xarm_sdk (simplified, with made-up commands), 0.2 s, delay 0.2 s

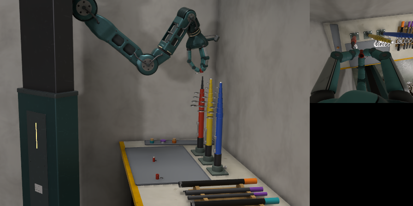R 459 -336 401, 4 -20 -98, -98 -19 -1, 11, tips 0 -14 152, 12 7 151, -12 7 151. Base. Camera -1062 -1232 548, 79 59 -17, 61 -80 1
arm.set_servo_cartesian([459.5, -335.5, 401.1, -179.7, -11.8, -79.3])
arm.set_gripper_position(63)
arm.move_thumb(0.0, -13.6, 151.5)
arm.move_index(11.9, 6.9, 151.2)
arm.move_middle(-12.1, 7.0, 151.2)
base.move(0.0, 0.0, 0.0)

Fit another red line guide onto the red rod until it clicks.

arm.set_servo_cartesian([486.0, -328.6, 392.5, -179.9, -0.1, -88.3])
arm.set_gripper_position(0)
arm.move_thumb(0.0, -7.1, 148.3)
arm.move_index(3.2, 1.6, 146.3)
arm.move_middle(-4.0, 1.9, 147.1)
